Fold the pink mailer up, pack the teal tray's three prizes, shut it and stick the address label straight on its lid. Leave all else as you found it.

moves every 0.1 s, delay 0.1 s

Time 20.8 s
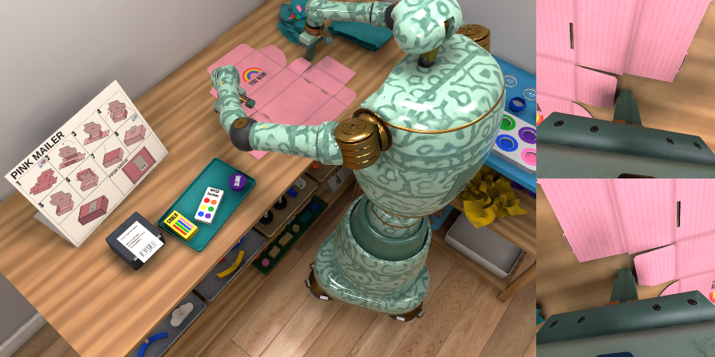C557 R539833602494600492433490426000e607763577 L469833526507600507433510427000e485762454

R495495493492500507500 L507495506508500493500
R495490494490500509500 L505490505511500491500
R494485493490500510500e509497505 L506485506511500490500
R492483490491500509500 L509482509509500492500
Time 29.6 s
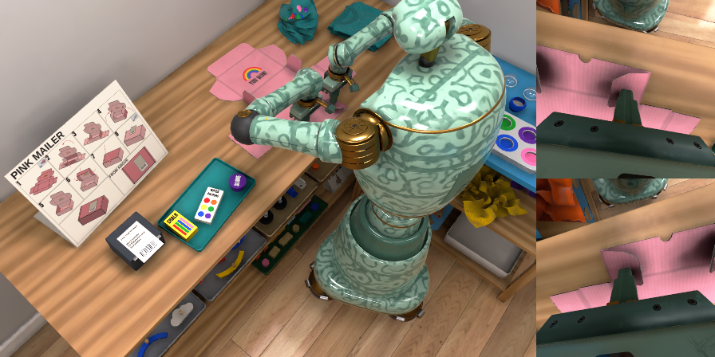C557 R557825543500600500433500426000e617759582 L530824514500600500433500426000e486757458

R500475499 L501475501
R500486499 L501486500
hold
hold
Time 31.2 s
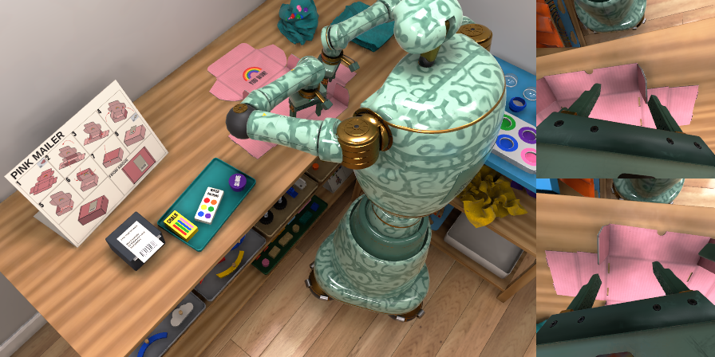C557 R550813547500600500465500406090e613753583 L530812511500600500409500458083e483751456

R487499505500482501500 L499498494500519500500
R487501503501482501500 L498499494500519500500
R487502502501482500500 L498499494500519500500
R487502501500482500500e491509493 L498499494500519500500
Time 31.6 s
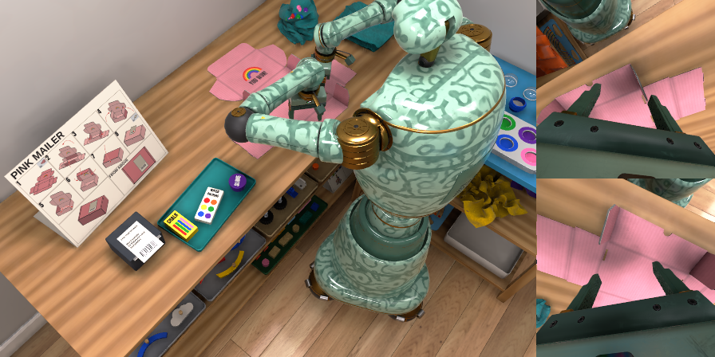C557 R545813549500600500492500400090e610754581 L530812509500600500401500486083e482752454

R487502499500482500500 L497499495500519500500
R488503499500482501500 L496499496500519501500
R487504498500482501500 L496500496500519501500
R487504498500482500500 L495500497500519500500e500506494
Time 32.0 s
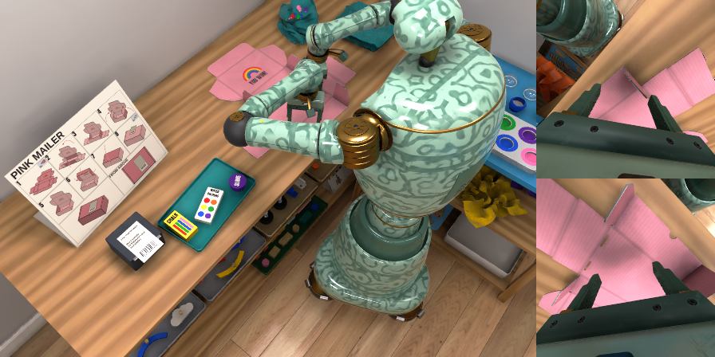C557 R539814549500600500519499402090e606757578 L529812507500600500401500515083e482753451

R488504497501482500500 L495500497499519500500e499507493
R488505496501482500500 L494501498500519500500
R488505497500482501500 L495501498500519500500
R488505497500482501500 L495501498500519500500
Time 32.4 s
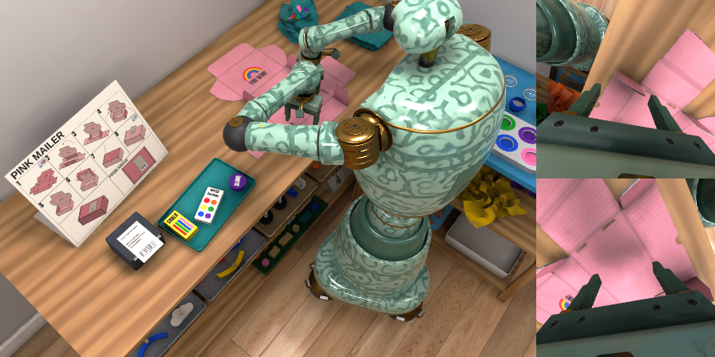C557 R534816548501600500544500410090e601760574 L526812506500600500409500542083e482756449

R489505496500482500500 L495501498500519500500
R487506495500483500500 L495501499500517500500
R480509493500486501500 L497500499500511500500
R476511491501490501500
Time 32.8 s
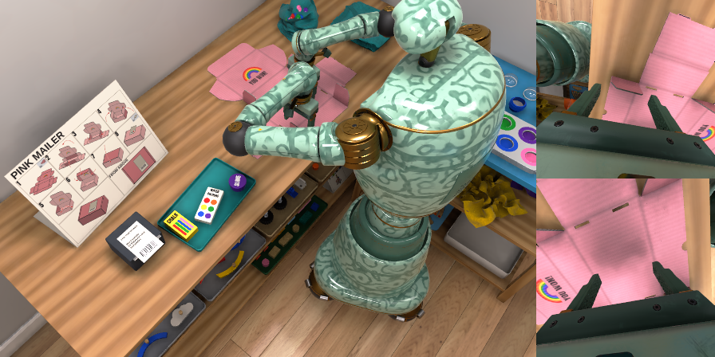C557 R528819547501600499567499425090e597762570 L524812505500600500424500565083e481757447

R484507493501494500500
R494502497
hold
hold
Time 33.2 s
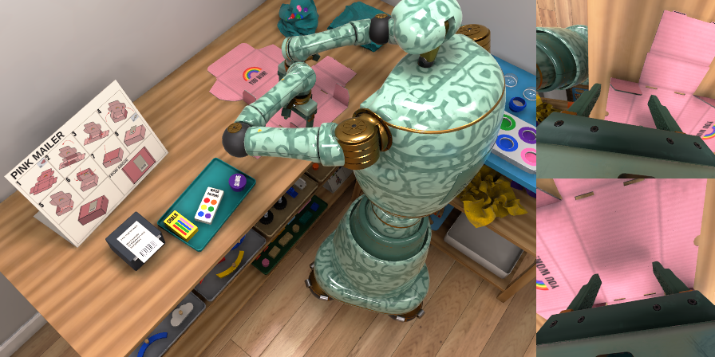C557 R521822544501600500574499433090e591764565 L524812505500600500427500568083e481757446

L500500500
hold
R501509499 L501509500
R502525499 L502525499
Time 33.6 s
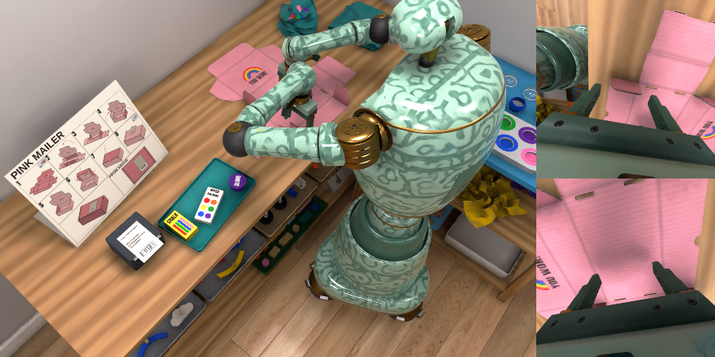C557 R521823544500600500574500432090e591765564 L524814505500600500427500568083e482758446

R502533498 L501535499
R501528499 L500534499
R501517500 L499525500
R501507500 L498515502
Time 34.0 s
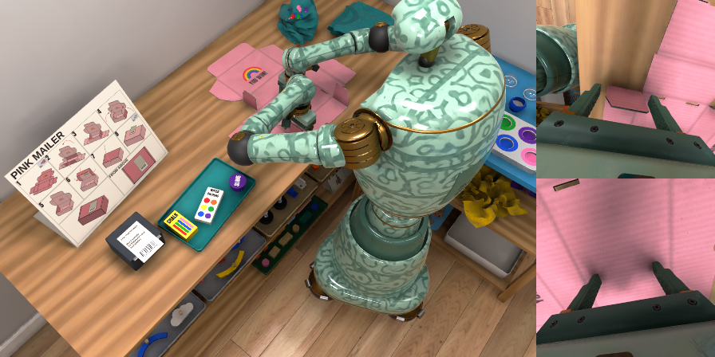C557 R522834544500600500574500432090e591770562 L524826505500600500427500568083e484765445

L496503504
L495490505
L494483505
L494482505
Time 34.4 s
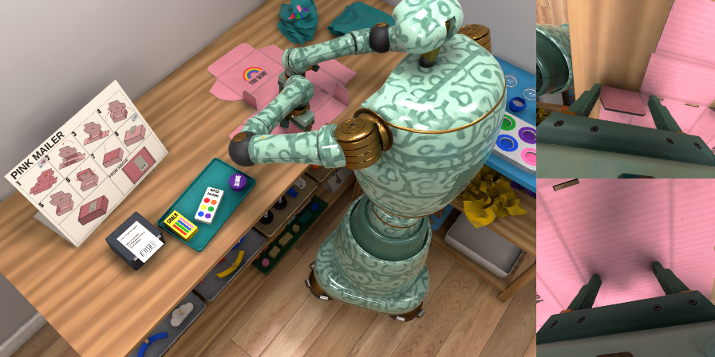C557 R522834544500600500574500432090e591770561 L522825507500600500427500568083e484765445

L492482507
L490482510
L488484512e498492505
L486485513e499494505
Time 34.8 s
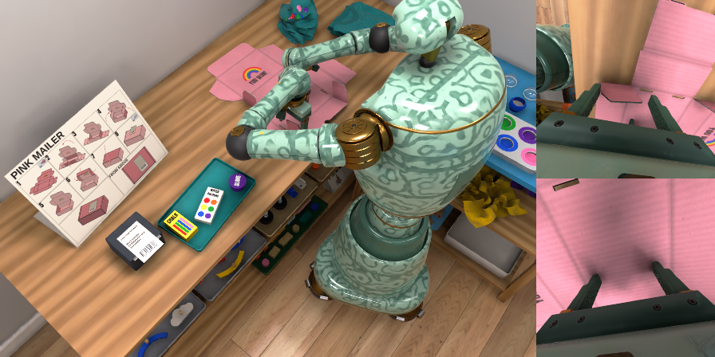C557 R522834544500600500574500432090e591770561 L519819509500600500427500568084e483761447

L484488514
L483490515
L482493516
L482496517
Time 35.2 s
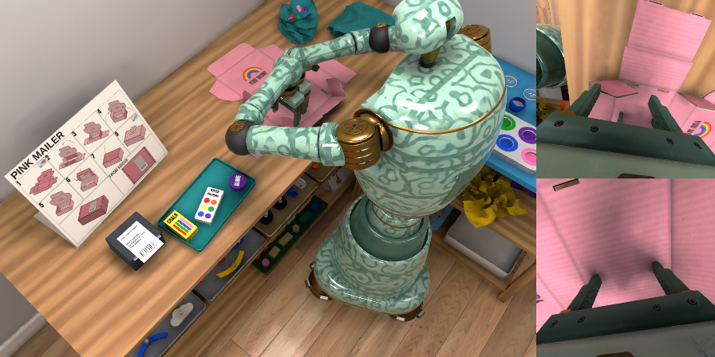C557 R522834544500600500574500432090e591770561 L513814515501600500427501568084e483759449

L482500517
L482502516
L483504514
L485506513
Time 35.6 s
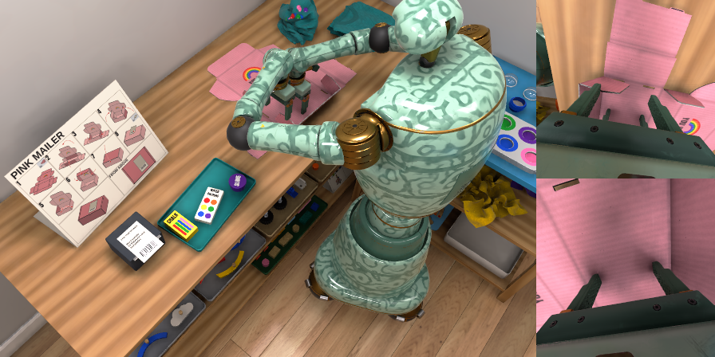C557 R522834544500600500574500432090e591770561 L505814522501600499427501568084e484758453

L487508512
L489508510
R501498500 L493506506
R501482500 L497504503
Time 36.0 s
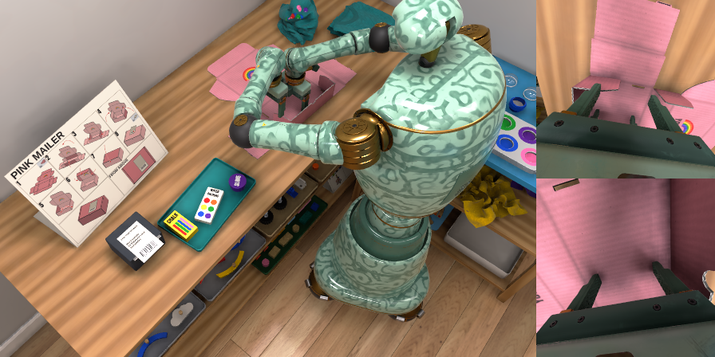C557 R522833544500600500574500432090e591770561 L501816526501600499427501568084e485759455

R500463499
R501451499
R507455494499500499500
R516465486498500498500
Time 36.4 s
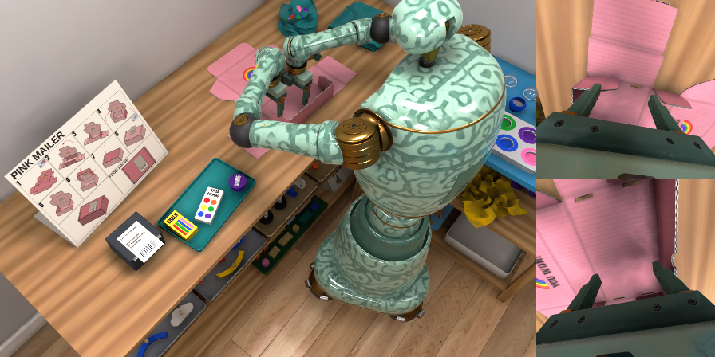C557 R522818544500600500574500432090e591764565 L501816526501600500427501568084e485760455

R523481479497500498500
R526498476498500498500
R521517481
R510533491
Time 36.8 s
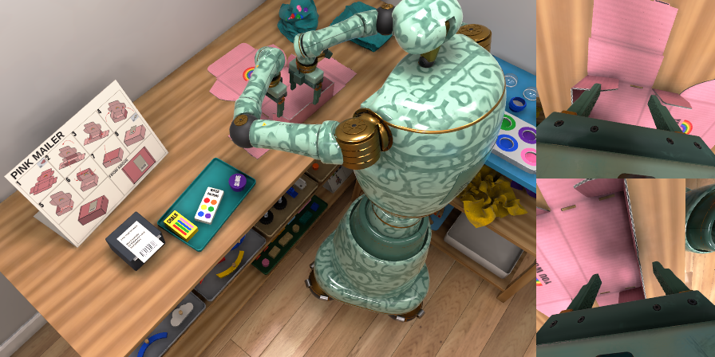C557 R532814534502600498574497432090e595761570 L501816526500600500427501568083e485760455

R498541501
R489541509e501528484
R488536511
R491528508
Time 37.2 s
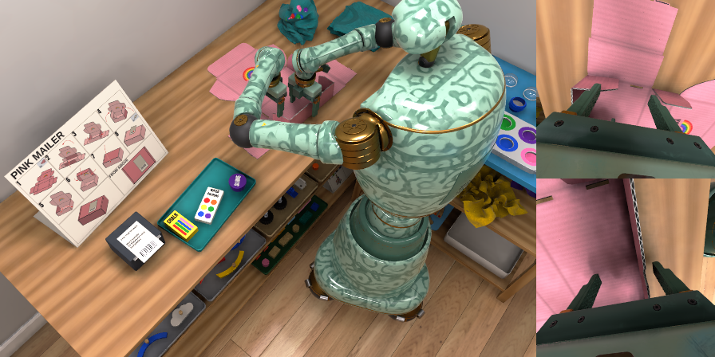C557 R530831537503600497573496432090e595771564 L501816526500600500427501568084e485759455

R495517505 L500498500
L500492501
R499510502 L492488508501499501500
L481486518502499502500
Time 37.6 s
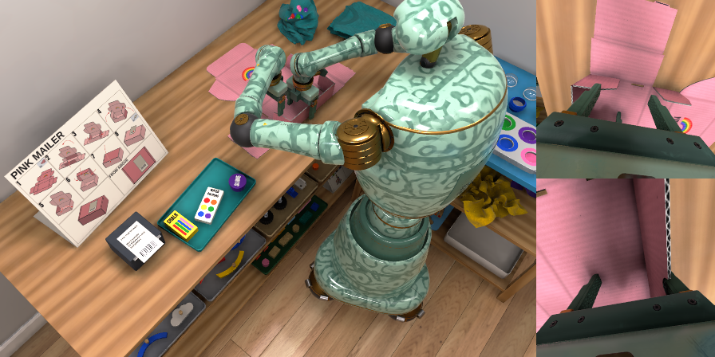C557 R528833538501600499573499432090e595773563 L500813527500600500426499568083e485758456

L473489525503500503500
L470497527503501504500
L470504528503500504500
L470509528504500504500
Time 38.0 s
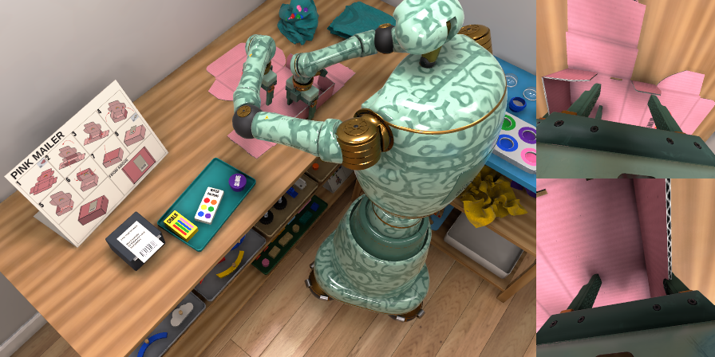C557 R528834538500600500573499432090e595773563 L488811538495600504427493568083e488756463

L476509521503500503500
L488505511
L496502504
hold
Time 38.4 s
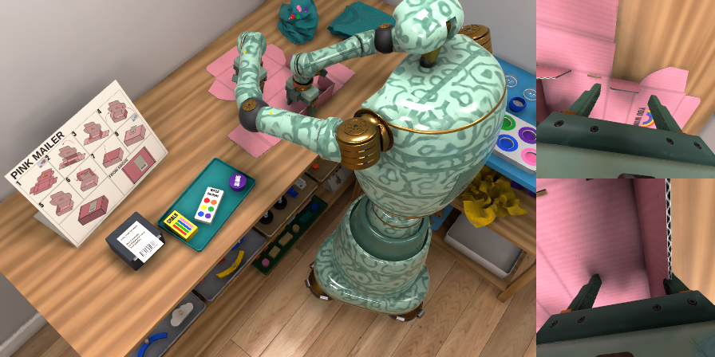C557 R528834538500600500573500432090e595773563 L482813543492599507427490567083e491757467

hold
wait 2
L498502502
hold
hold
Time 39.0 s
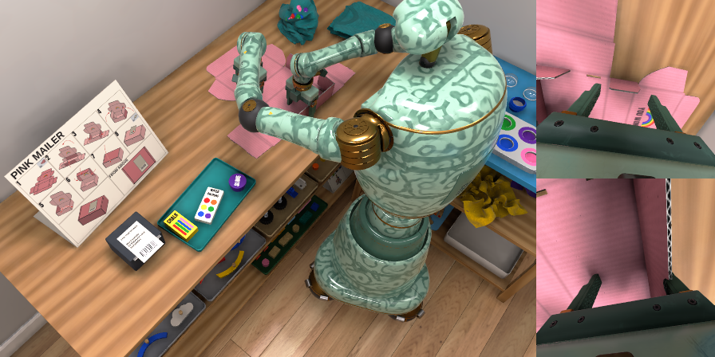C557 R528834538500600500573500432090e595773563 L482813543492599507427490567083e491757467

hold
L497518503
L496535505
L497540504
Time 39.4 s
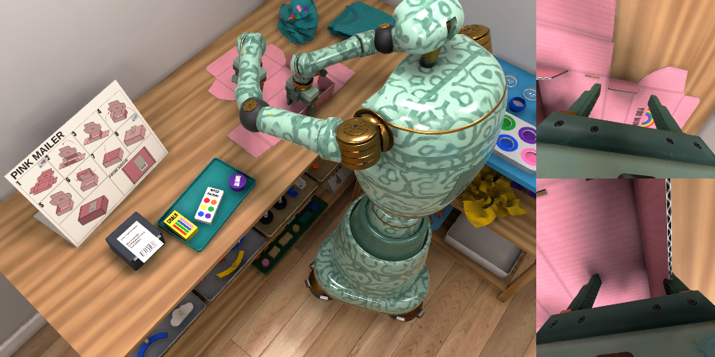C557 R528834538500600500573500432090e595773563 L481818544492599507427490567083e493760469

L499532502
L501521499500500499500
L502509497499500498500
L503496497498500498500
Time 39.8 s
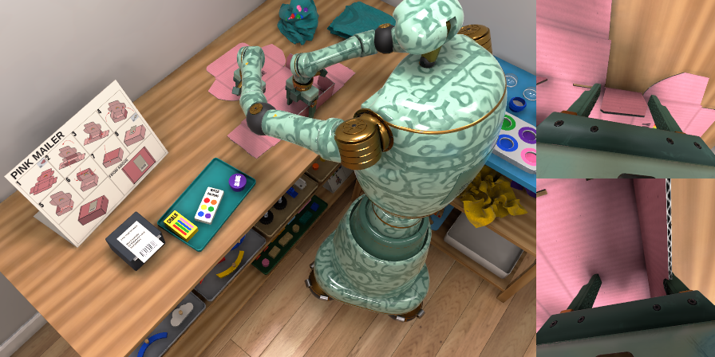C557 R528834538500600500573500432090e595773563 L481829544493600506427490567083e496764470

L504486497497500497500
L505482496497500497500
L506482495497500497500
L508482493497500497500
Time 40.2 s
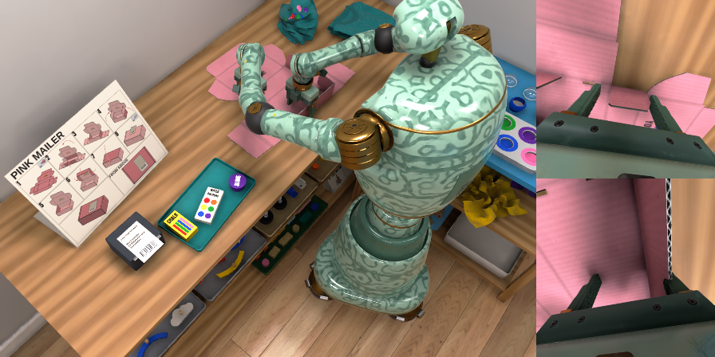C557 R528834538500600500573500432090e595773563 L484824543496600503426495568084e494762470

L510483491497500497500
L512486488497500497500
L514489487497500497500
L516494485
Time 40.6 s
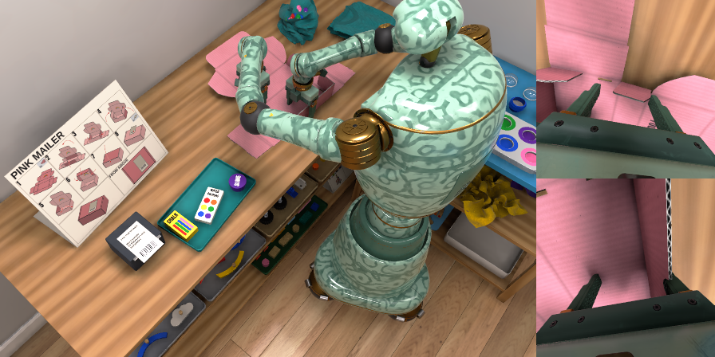C557 R528834538500600500573500432090e596773563 L488815539499600500426499567085e490759466

L518497484498501497500
L519501483
L519504483497500497500
L518507484
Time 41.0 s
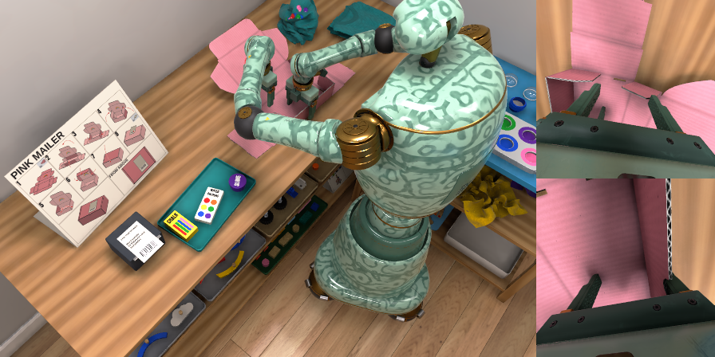C557 R528834538500600500573500432090e596773563 L493812533499600501427499568084e487758461

L517509485497500496500
L515512485
L513514487
L509514491499500499500
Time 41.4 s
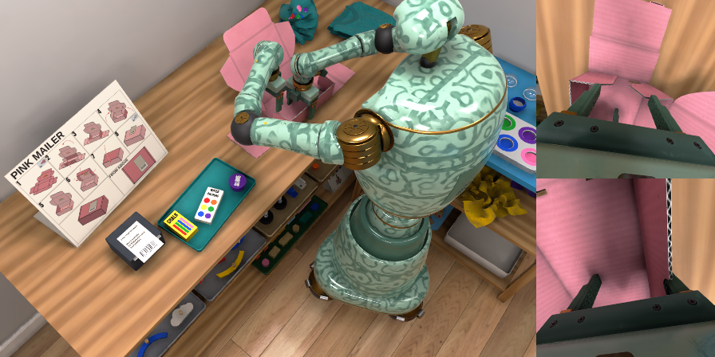C557 R528834538500600500573500432090e596773563 L500812527500600500426500568083e485758456

R501507501 L506513494500500500500
R501497501
R501483500
R501466499
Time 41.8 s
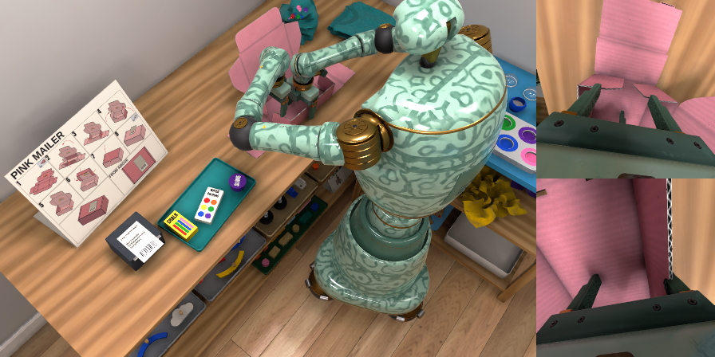C557 R528833538501600499574499432090e596772564 L503814525498600502426497568083e485760454

R501455500
R505452507
R509455516500500500500
R514466529
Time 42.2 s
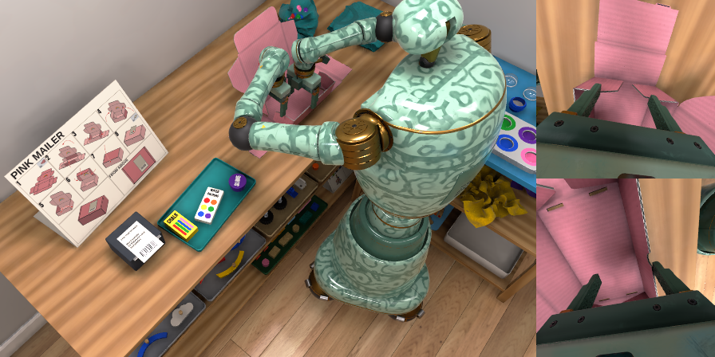C557 R530817539502600498574497432090e595763569 L503814525499600502426498567083e485760454

R517479539500500500500
R519489545501500500500
R520496546
R522504545501500500500
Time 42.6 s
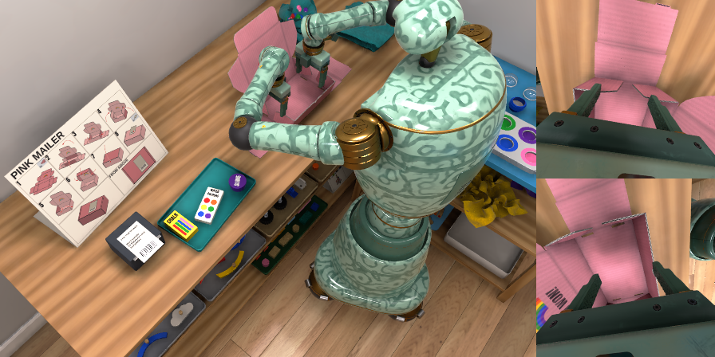C557 R537807554501600499574499432090e604756578 L503814525499600502426498567083e485760454

R521508541e531509510
R514507526e519508505
R504503510500500500500e507503501
R499500501 L500509499
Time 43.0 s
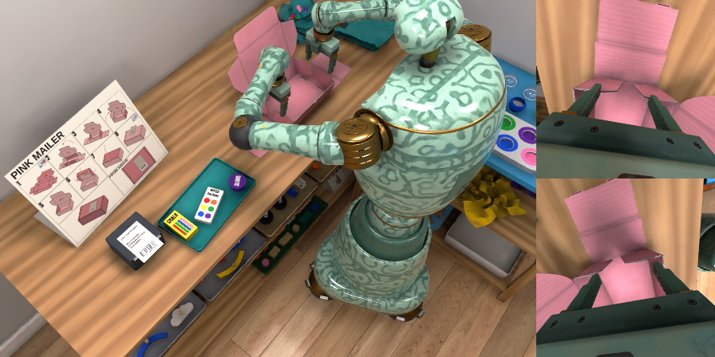C557 R545809569500600500574499432090e616758582 L503814525499600502426498567083e485760454

hold
hold
hold
R499501500
R498501500
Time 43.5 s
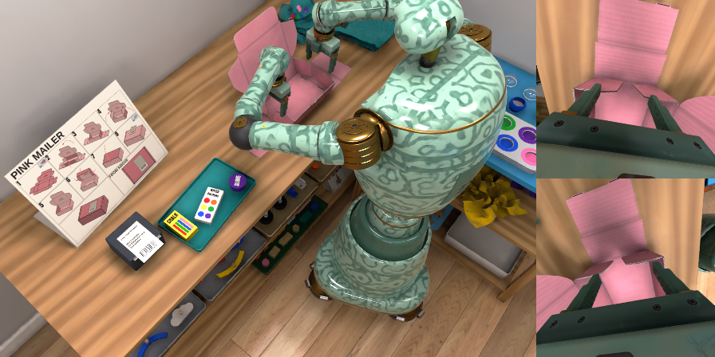C557 R545809570500600500574500432090e616758582 L503814525499600502426498568083e485760454

hold
hold
hold
R495509507500497500514
R491517513500495500500
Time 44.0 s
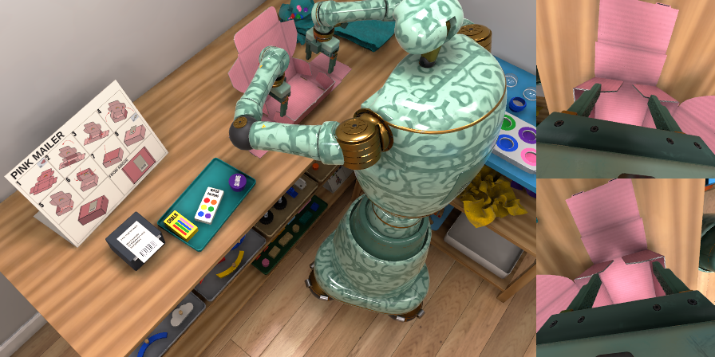C557 R545809570500600500574500432090e616758582 L503814525499600502426498568083e485760454

R493519510
R498516504
R500512501
R500515501500499499500 L500508500
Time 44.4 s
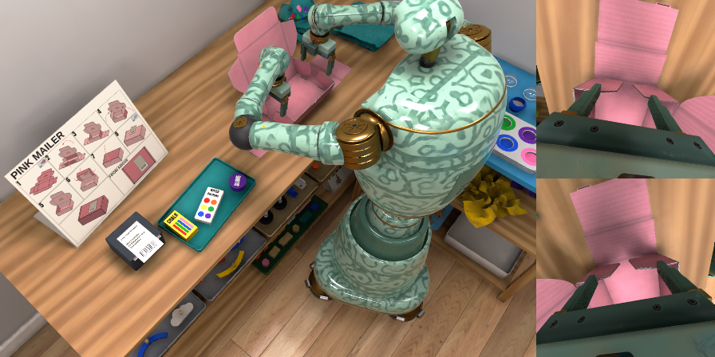C557 R542814573499600500577501436104e614762580 L503814525499600502426498568083e485760454

L499501500
L499492500
L497481498
L496474497499500500500
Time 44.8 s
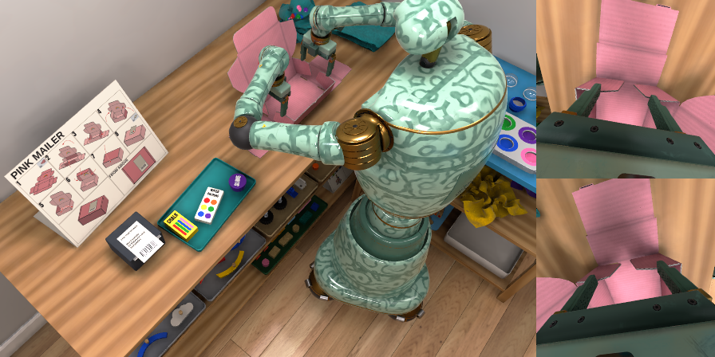C557 R542814573497600502577504436104e615763580 L503811524500600501426500568083e484757454

L497482498
hold
hold
hold
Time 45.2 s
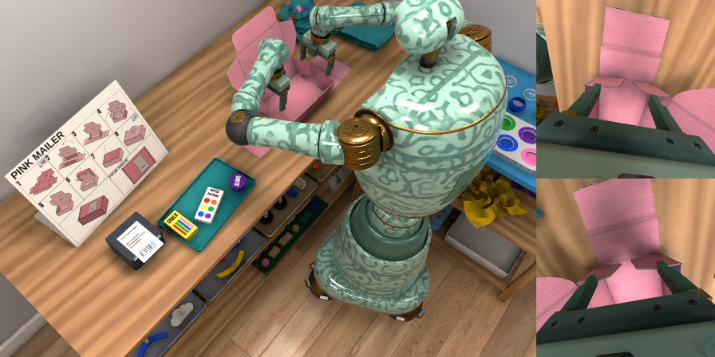C557 R542814573497600502577504436104e615763580 L502805523500600500426500568083e483754454

R503515498497500496464 L489495490500496500460
L480489480500492500460
R504516498 L479490479500487500460
R503511499 L485494484500483499460
